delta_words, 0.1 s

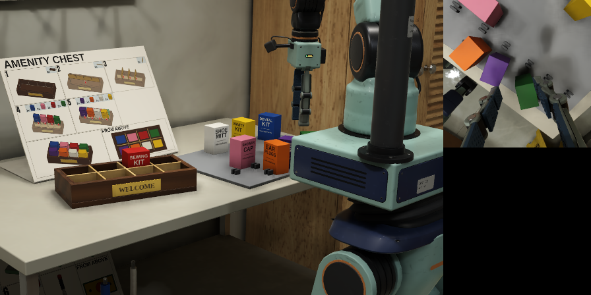R 203 398 1779, 0 100 1, -15 -1 99, 56. Base. Camera 1389, 1 26 96, 100 -2 0

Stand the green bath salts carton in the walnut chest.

R right 29 away 13 cw 1
